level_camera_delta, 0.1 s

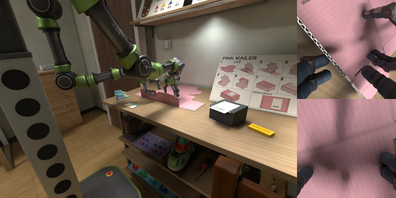R 131 349 943, 1 100 0, 54 -1 -84, 91, tips 0 -55 145, 12 53 146, -12 54 146. L 23 287 900, 55 83 7, 82 -56 10, 41, tips 0 29 145, 12 -31 147, -12 -28 146. Base. Camera 1147, -3 36 93, 100 9 0

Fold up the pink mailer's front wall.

R499511497500500500497t500502500i500498501m500498500 L511499530503494496496t500501500i500508498m500500500 B500500500
